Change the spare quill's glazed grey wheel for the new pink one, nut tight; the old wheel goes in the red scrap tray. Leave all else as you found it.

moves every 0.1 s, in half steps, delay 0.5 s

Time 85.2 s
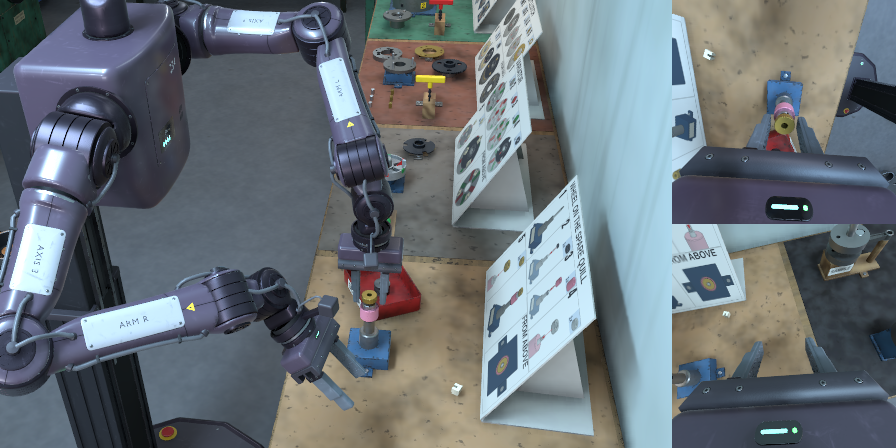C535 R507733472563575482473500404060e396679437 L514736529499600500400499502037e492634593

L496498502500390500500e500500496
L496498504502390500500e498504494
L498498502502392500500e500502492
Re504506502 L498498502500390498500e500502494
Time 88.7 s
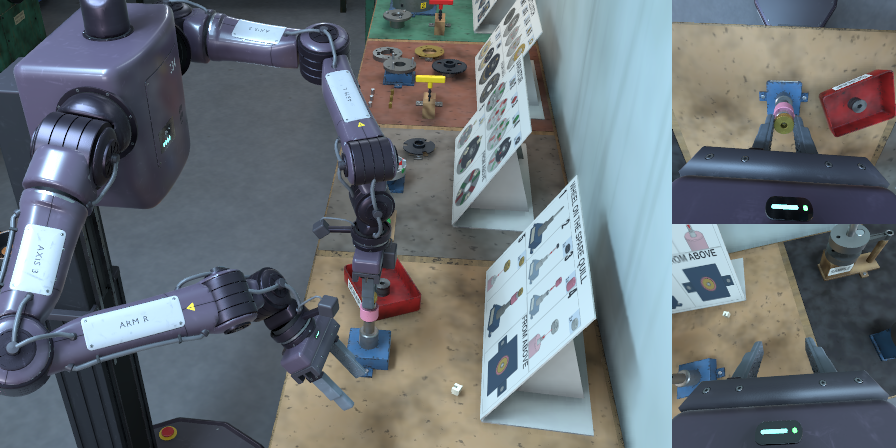C535 R507733472563575482473500404060e396679437 L513736529499600500518500598027e492644596

L498498502500610500500
L498498502500610500500
L498498502498608500500
L498498502500608500500e491468483
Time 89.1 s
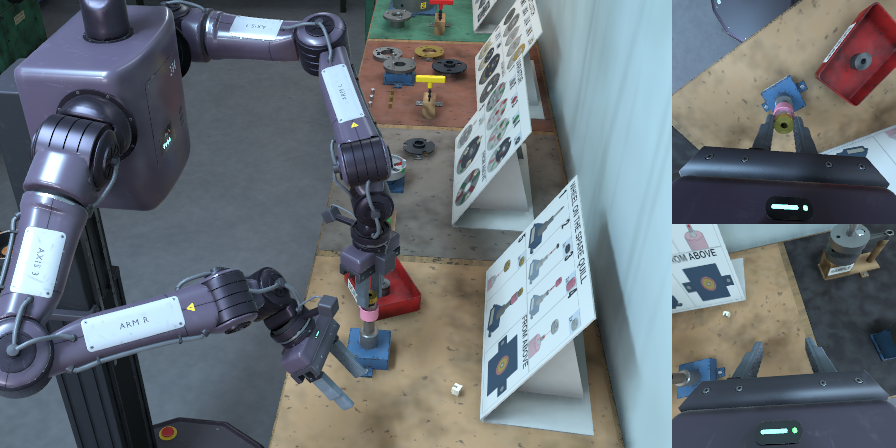C535 R507732471563575482473500404060e396680438 L513736529500600501574500567027e492639594

L498498502500610500500
L498498502500610502500e495490490
L498498502500608500500e498500492
L498498502500608500500e500504496
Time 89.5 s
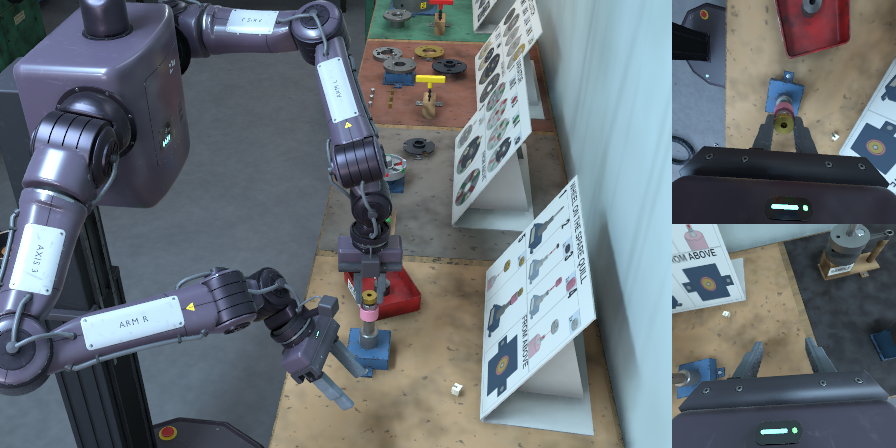C535 R506733472563575482473500404060e396679437 L513736529500600500600500490027e491633592

L498498502500610500500e500504496
L500498502500610502500e500504498
L500498502500610502500e498500494
L500498502500608500500e498500494
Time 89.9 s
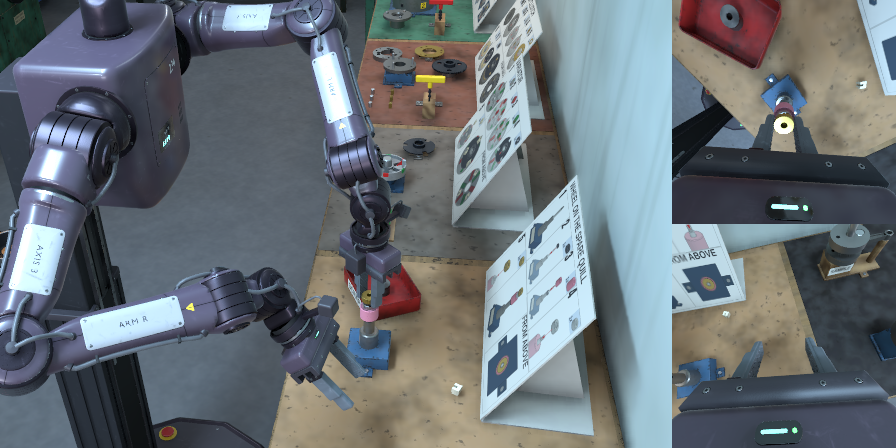C535 R506733472563575482473500404060e396679437 L513736529500600500560500420027e490627590

L500498502498608500500e500502498
L500498502498610500500e502506502
L500498502498610500500e500504496
L498498502498610500500e498498494
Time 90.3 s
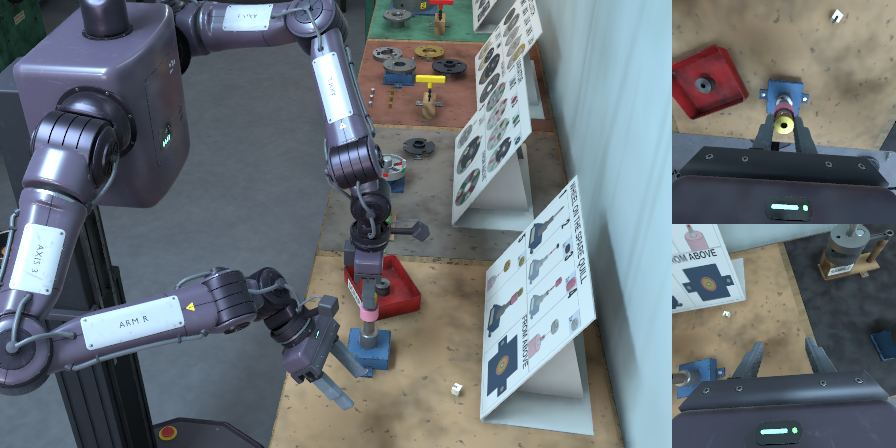C535 R506733472563575482473500404060e396679437 L513736529499600500480500402027e490627590

L498498502498608500500e500504498
L498498502498608500500e500504496
L498498502498610500500e500504496
L498498502500610502500e500506496
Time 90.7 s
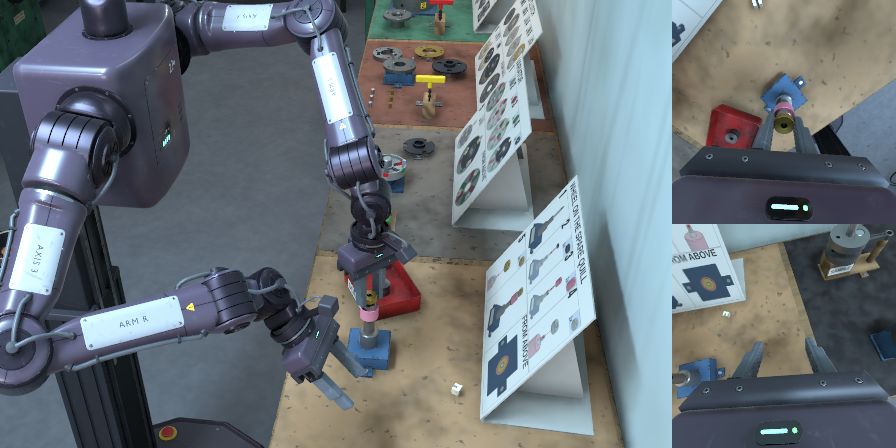C535 R507733472563575482473500404060e396679437 L513736530500600501414500449027e490627590

L498498502500610502500
L498498502498610502500e491482483
L498498502500602500500
L498498502500562500500
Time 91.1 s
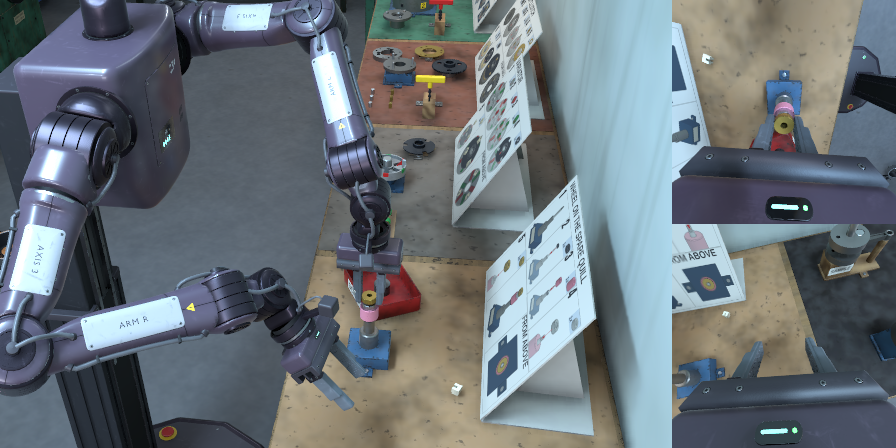C535 R507733472563575482473500404060e396679437 L513736530500600501404500529027e490627590

L498498502500520500500
hold
L498498502500500500500
L498498502500500500510
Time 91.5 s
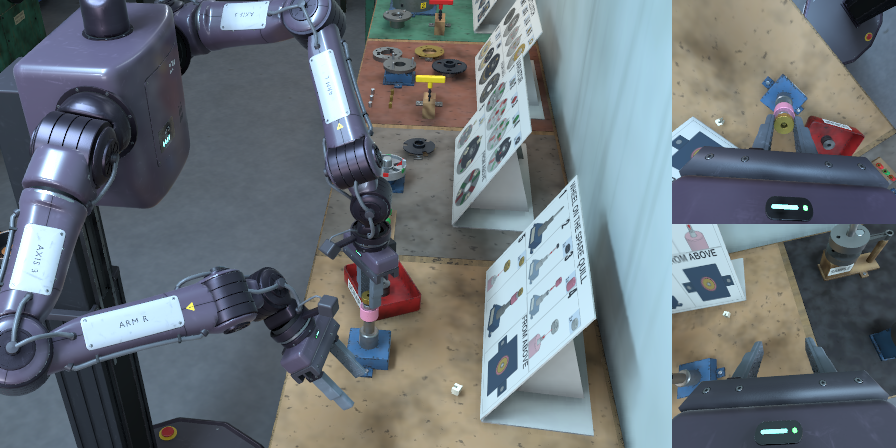C535 R506733472563575482473500404060e396679437 L513736530500600500457500590027e489625588

hold
hold
hold
L496498502500492500500
L496498502500454500500
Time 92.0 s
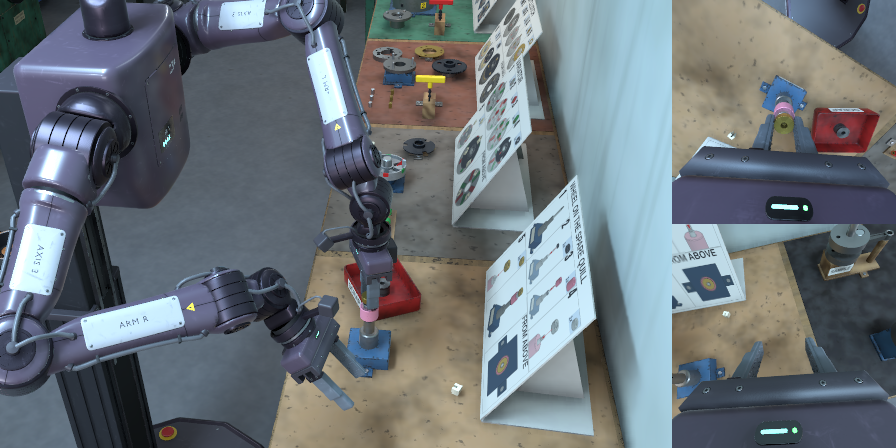C535 R507733472563575482473500404060e396679437 L513736529500600500474500596027e488622587

L498500504500414500500
L500500504500394500500
L498500504500390500500
L498498504502390500500
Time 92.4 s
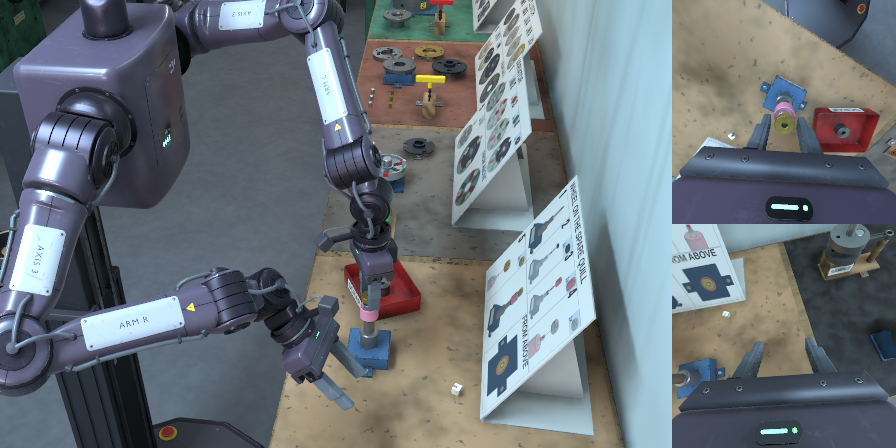C535 R507733471563575482473500404060e396679437 L514736529500600500473500596037e488622587

L496498502502392500500
L496498502500392498500
L496500502500390498500
L498500502500390500500
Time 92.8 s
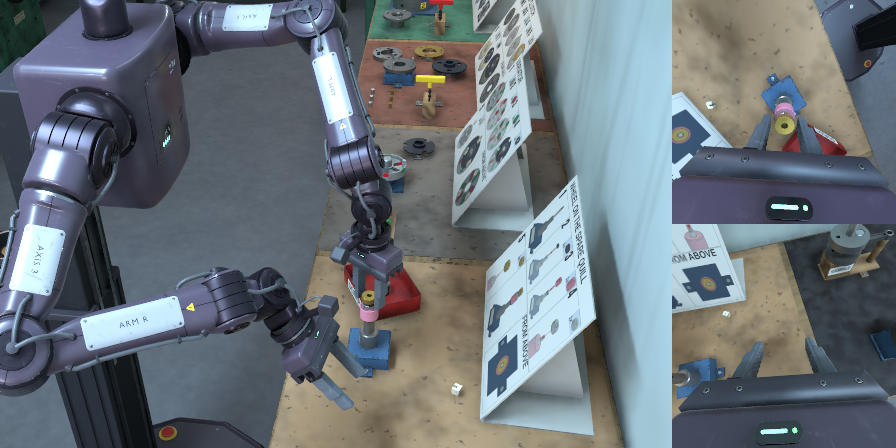C535 R507733472563575482473500404060e396679437 L514736529499600500420499560037e490627590

L498498502500392500500e502522502
L498498504500392500500e500510500
L496498502500392500500e502504496
L498498502502390498500e497498490
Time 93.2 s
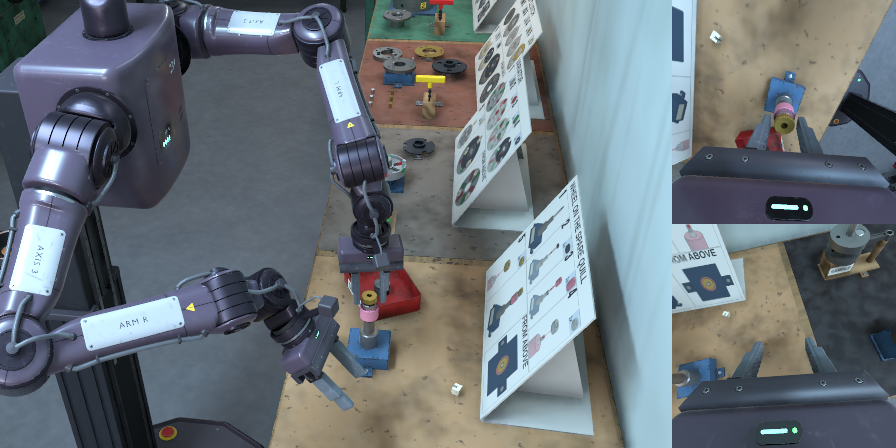C535 R507733471563575482473500404060e396679437 L513736529500600500402500481037e492634593

L498500502502390498500e498506492
L498498502500392500500e500504496
L498498504500390500500e500500496
L498498504500390500500e502502496
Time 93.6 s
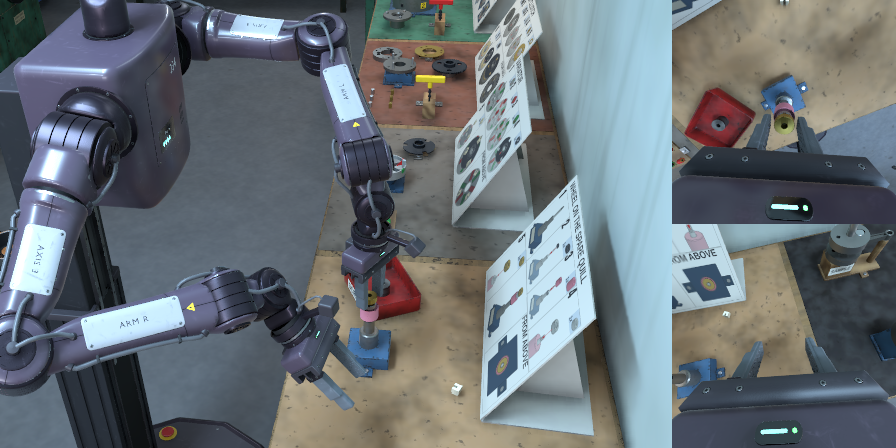C535 R507733472563575482473500404060e396679437 L514736530499600500448500415037e492639595

L496498502500392500500e498502496
L498498502500392500500e500498494
L498500502500392500500e498504496
L498498502500390500500e500502496
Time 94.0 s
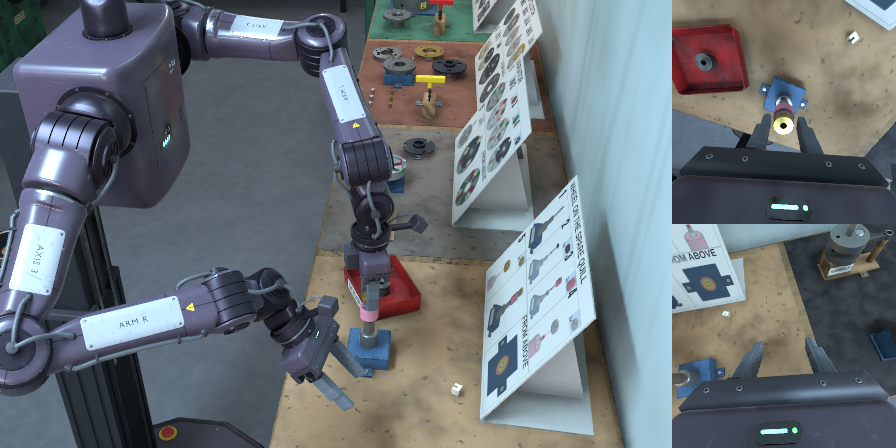C535 R506733471563575482473500404060e396679437 L514736529500600500528500404037e492639595

L496498502502390500500e495498490
L496498502502392500500e496502492
L498498502500390498500e500500496
L498498504500390498500e502504498
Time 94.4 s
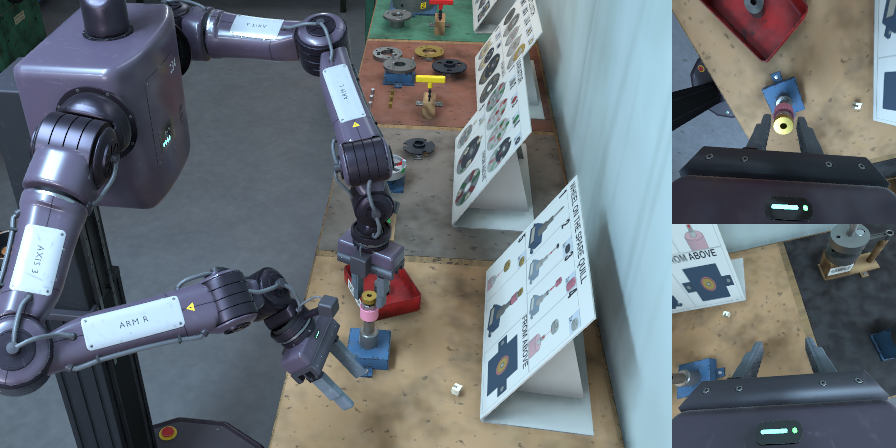C535 R507733472563575482473500404060e396679437 L514736529500600500590500456037e492639595

L498498504500392500500e498506498
L496500504500392500500
L498498502500398500500
L498500502500436500500e498514498
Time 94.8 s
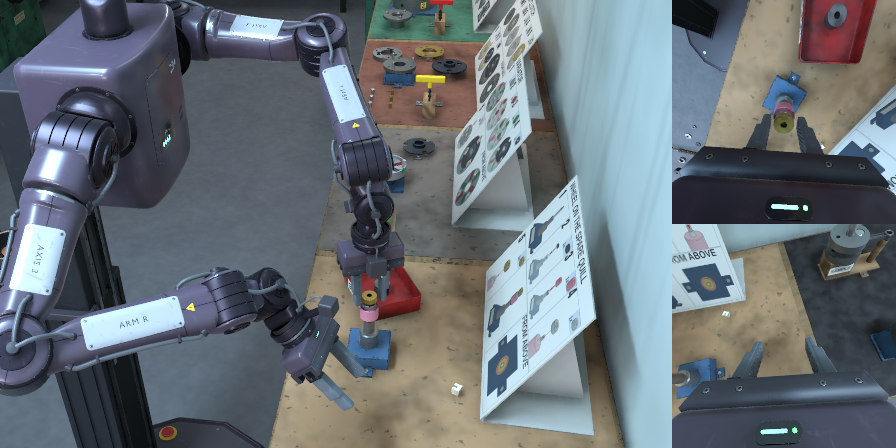C535 R506733471563575482473500404060e396679437 L513736529500600501593500538037e492639595

L498500502500478500500
hold
L496498502500500500463
hold
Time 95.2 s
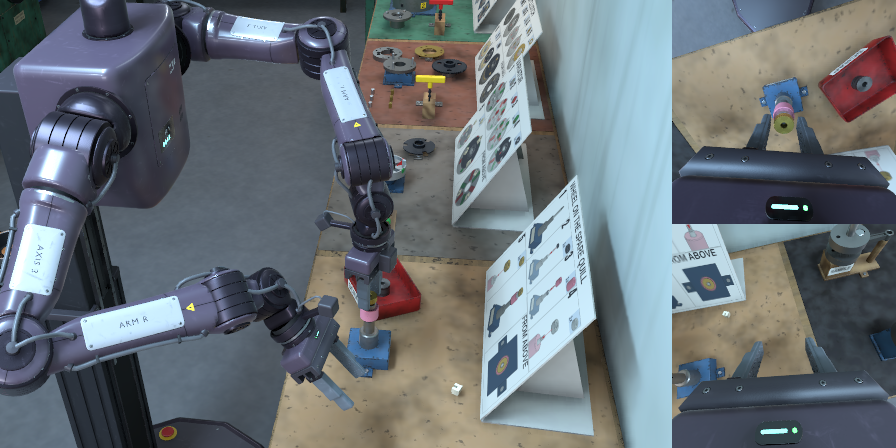C535 R506733472563575482473500404060e396679438 L513736529500600501535499594037e492641595

hold
hold
hold
hold
hold
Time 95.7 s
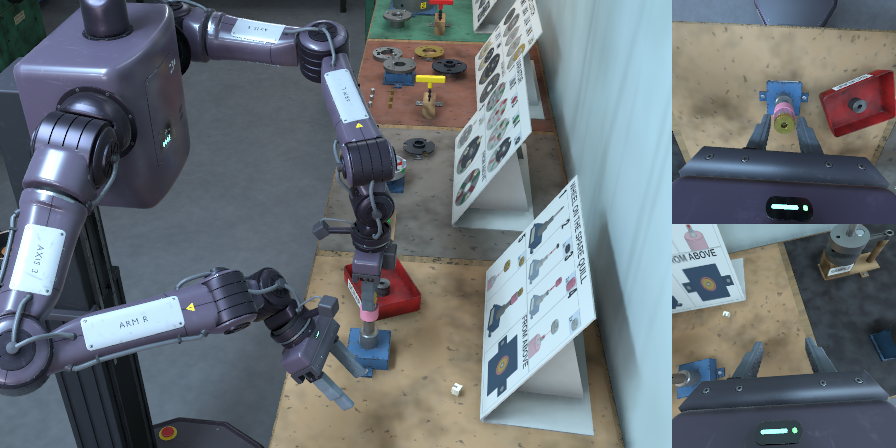C535 R507733471563575482473500404060e396679437 L513736529500600501517499599037e492643595

hold
L498498502
hold
L498498502498508500500
L498498502498546500500
L498498502500588500500
L498498502500606500500e497470484
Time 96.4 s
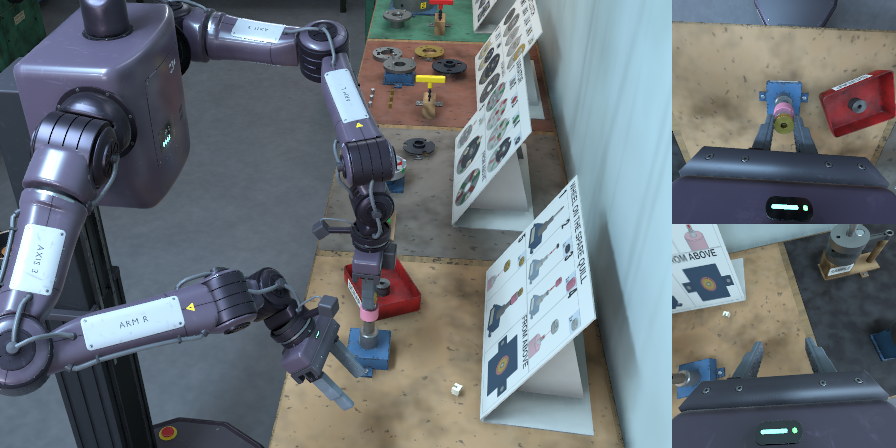C535 R507733472563575482473500404060e396679437 L513736529500600501517499599027e492643596

L498498502498610500500
L498498502498610500500
L498498502500610500500
L498498502500608500500e493470482
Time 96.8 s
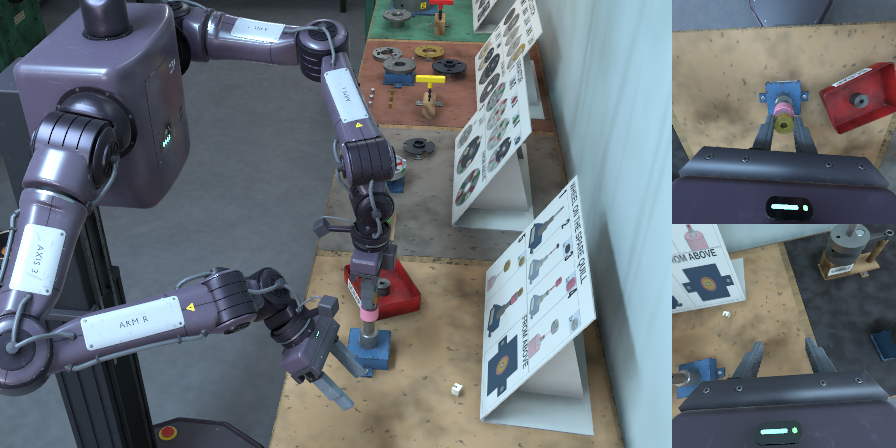C535 R507733472563575482473500404060e396679438 L513736529500600501531500595026e492642596

L498498502500608500500
L498498502500610500500e489466477
L498498502500610502500e493482486
L498498502500608500500e498500492
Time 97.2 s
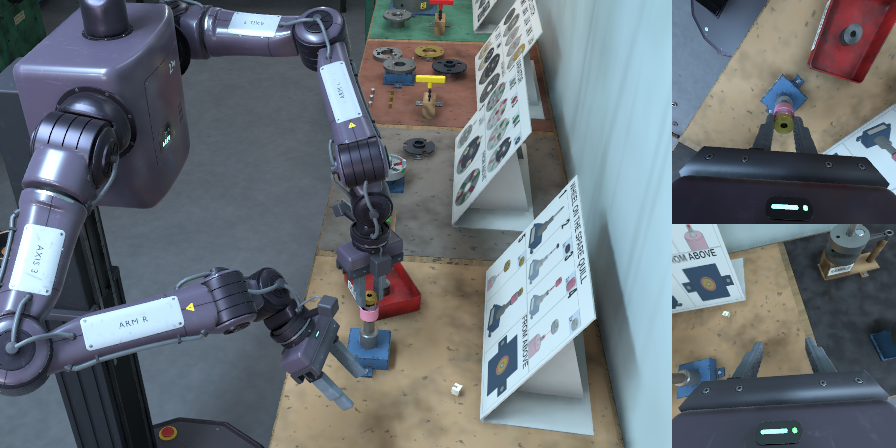C535 R506733471563575482473500404060e396679437 L513736529500600500591500541026e492635594

L498498502500608500500e500504498
L498498502500610500500e498500492
L498498502500610500500e498500492
L498498502500610500500e500504496
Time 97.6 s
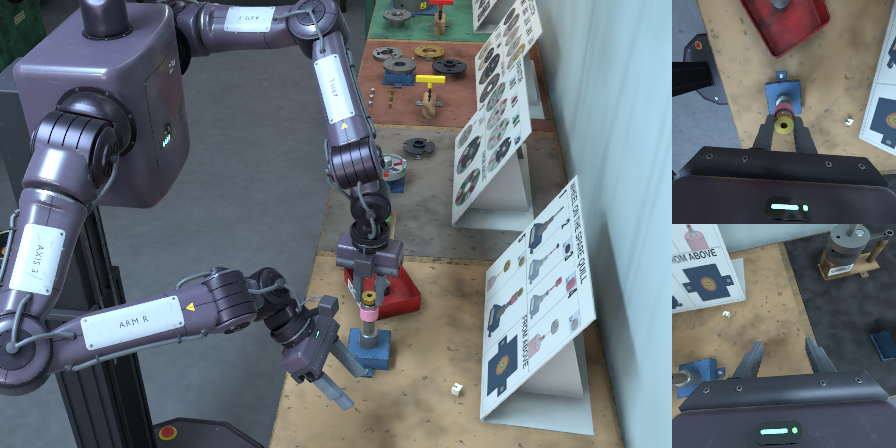C535 R507733472563575482473500404060e396679438 L513736529500600500592500460026e490628590

L498498502500610502500e500506496
L498498502500608502500e500504496
L498498502500608500500e500504498
L498498502498610500500e500504498
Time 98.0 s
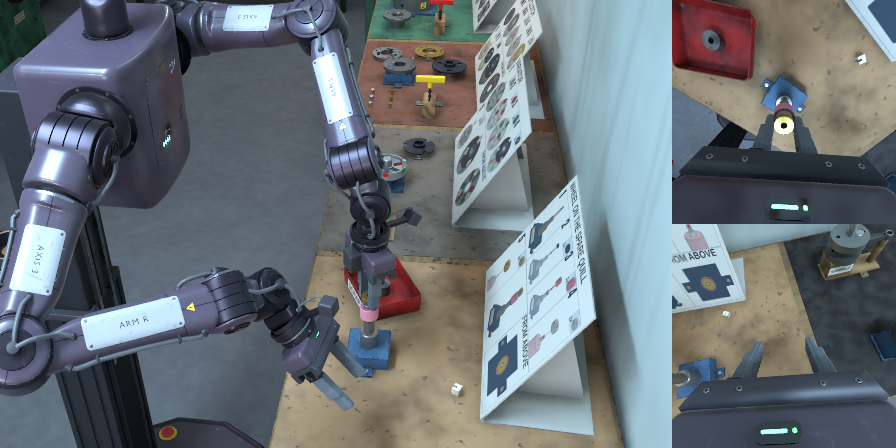C535 R507733472563575482473500404060e396679438 L513736529500600500532500405026e490627590

L498498502498610500500e498498494
L498498502498610500500e498498492
L498498502498610500500e500504496
L498498502498610500500e502510500
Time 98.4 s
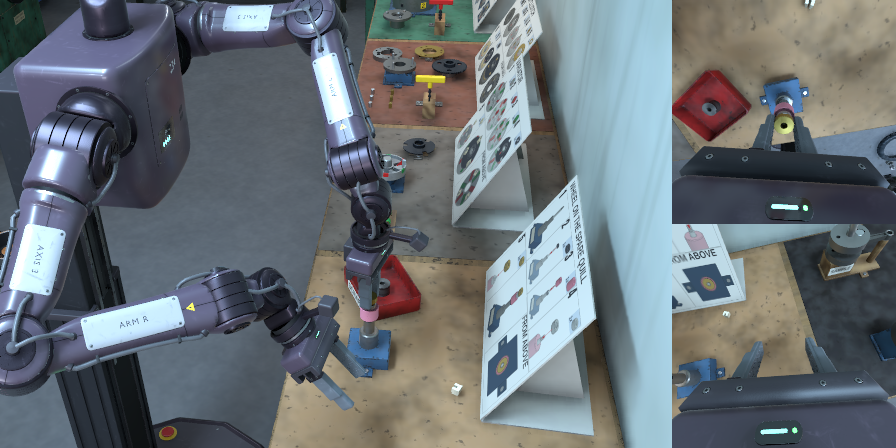C535 R507733472563575482473500404060e396679437 L513736529500600501451500413026e490628590

L498498502500608502500e500506496
L498498502500608502500e500506496
L498498502500610502500e498500492
L498500502500610502500
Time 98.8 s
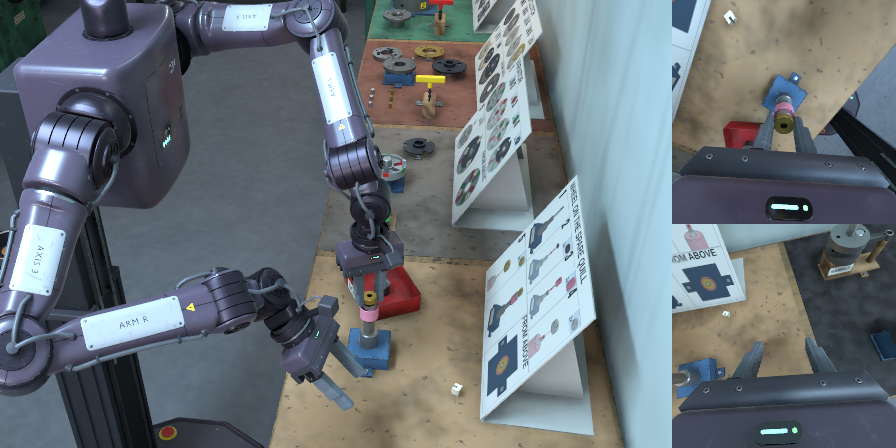C535 R506733472563575482473500404060e396679438 L513736530500600501403500477026e490627589

L498500502500602500500
L498498502500564500500
hold
hold
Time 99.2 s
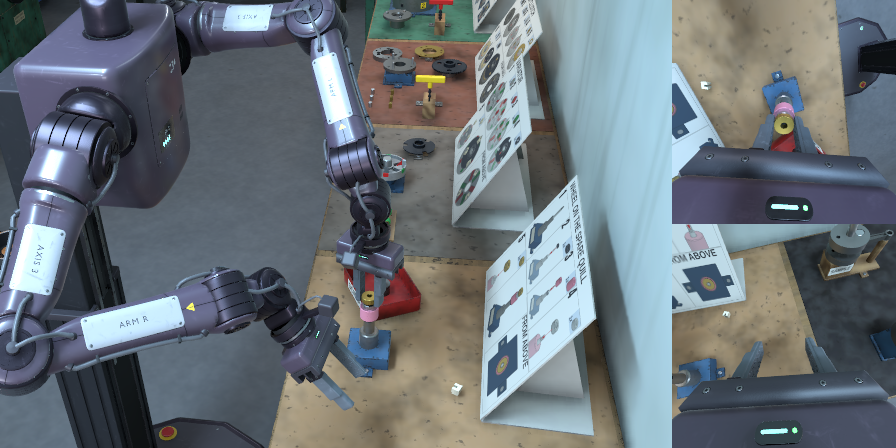C535 R507733472563575482473500404060e396679438 L513736529500600500418500557026e490628590

hold
L498498502500500500510
hold
hold
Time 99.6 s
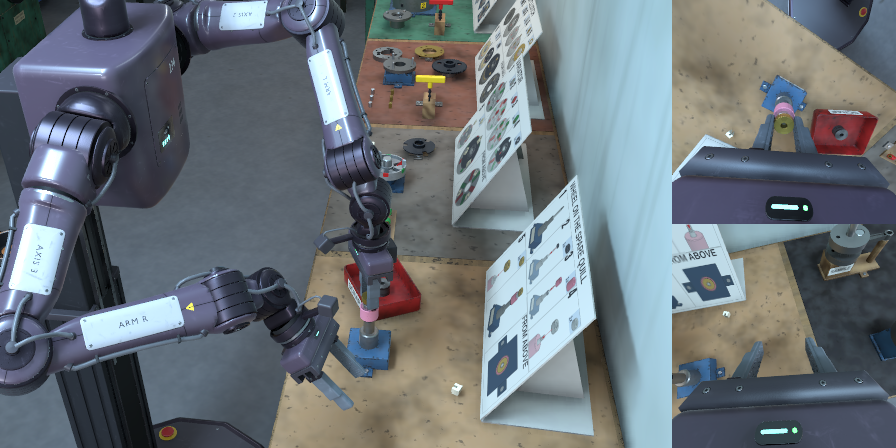C535 R506733471563575482473500404060e396679438 L513736529500600500473500596026e488624587

hold
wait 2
L498500504500492500500
L498500504500454500500
L498498502500412500500
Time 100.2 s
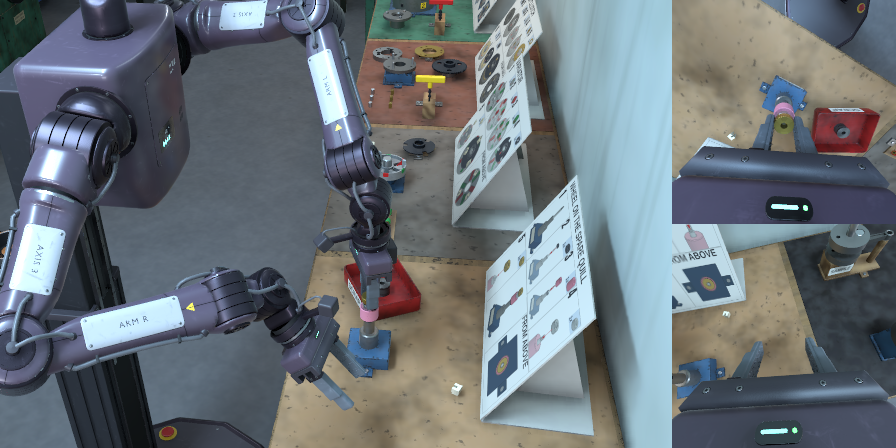C535 R507733472563575482473500404060e396679438 L513736529500600500474500597026e488623587

L496498502500394500500
L496500502500390500500
L498500504500390500500
L498498502500392498500
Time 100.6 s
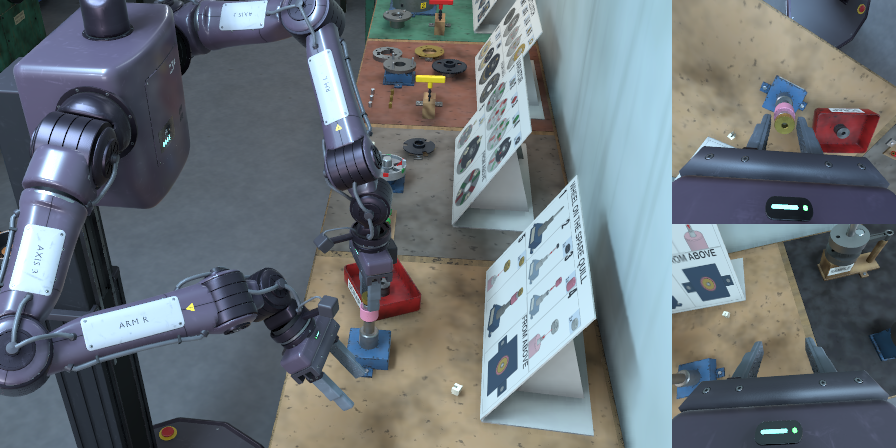C535 R507733471563575482473500404060e396679438 L514736529500600500472500596036e488624587

L498498502502392498500
L496498502500392500500
L496498502500390500500
L498500504500390500500e502520502
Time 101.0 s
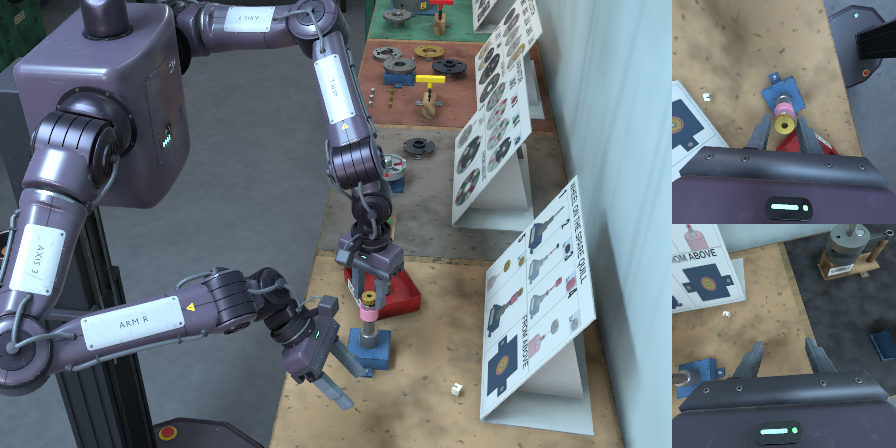C535 R507733472563575482473500404060e396679438 L513736529499600500414499551036e491630591

L498500504500392500500e500502496
L498498502500392500500e498500496
L498498500500392500500e498502494
L496498502502390500500e498504492
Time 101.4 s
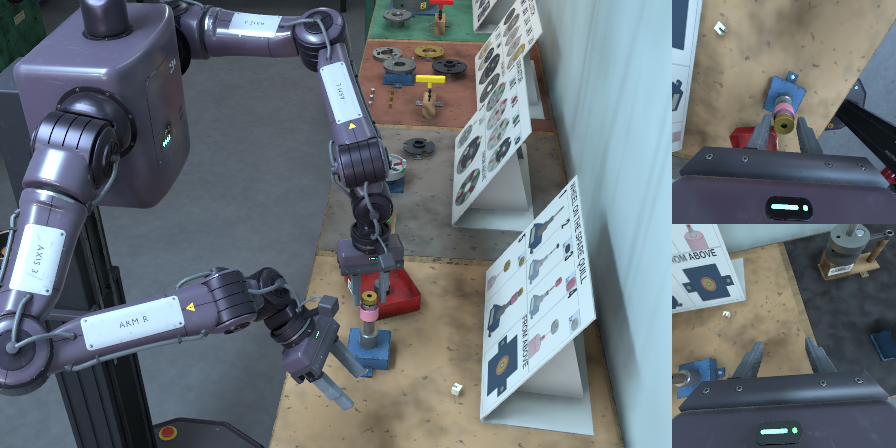C535 R507733472563575482473500404060e396679438 L513736529500600500404500471036e492637594

L498498502502390500500e498506492
L498500502500392498500e500504496
L498498504500390498500e502494496
L498498504500390500500e500502496
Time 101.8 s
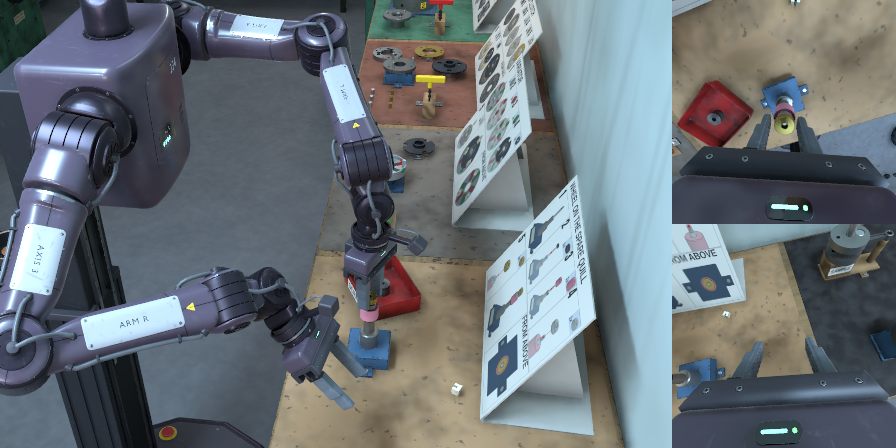C535 R507733472563575482473500404060e396679438 L514736529499600500457500410036e492639595

L496498502500392500500e498504496
L496498502500392500500e500498494
L498498502500390500500e498502496
L498498502500390500500e498502496
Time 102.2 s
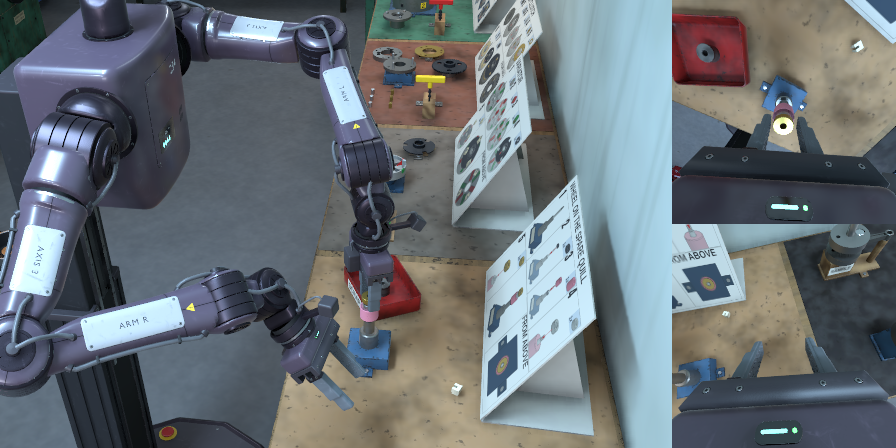C535 R507733472563575482473500404060e396679438 L514737529500600500538500408036e492640595

L498498504500392500500e500504496
L498498502500392500500e498502496
L498500504500390500500e500500494
L496500504502390500500
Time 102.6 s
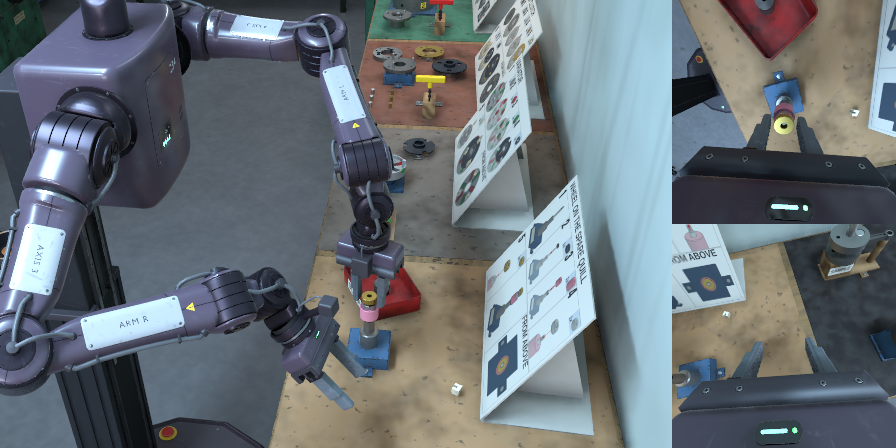C535 R507733472563575482473500404060e396679438 L513736529500600500594500466036e492639595

L498498502500390500500e500520500
L498500502500398500500
L498498504500438500500
hold
